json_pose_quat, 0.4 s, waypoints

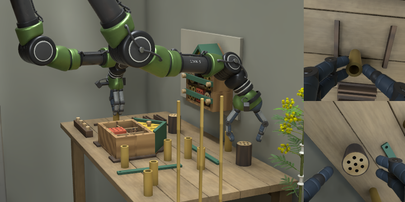R 662 -283 93, -2 1 -100, -76 65 2, 67, tips 0 -43 145, 12 42 147, -12 42 146. L 528 321 76, 0 -3 -100, 18 98 -3, 19, tips 0 20 145, 12 -17 147, -12 -15 147. Base. Camera -424 -1413 555, 53 82 -22, 84 -55 -1
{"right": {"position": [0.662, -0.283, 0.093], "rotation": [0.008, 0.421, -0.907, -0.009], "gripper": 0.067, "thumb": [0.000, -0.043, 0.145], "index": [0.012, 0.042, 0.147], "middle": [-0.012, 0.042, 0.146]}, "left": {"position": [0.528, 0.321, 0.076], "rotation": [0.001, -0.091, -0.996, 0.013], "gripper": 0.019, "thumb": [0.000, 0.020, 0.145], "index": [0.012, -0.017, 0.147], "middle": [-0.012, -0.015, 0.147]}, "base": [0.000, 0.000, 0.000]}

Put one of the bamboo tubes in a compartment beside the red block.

{"right": {"gripper": 0.068, "index": [0.012, 0.043, 0.147]}, "left": {"position": [0.488, 0.271, 0.127], "rotation": [0.002, -0.111, -0.994, 0.012], "gripper": 0.002, "thumb": [0.000, 0.012, 0.142], "index": [0.012, -0.012, 0.145], "middle": [-0.012, -0.009, 0.144]}}
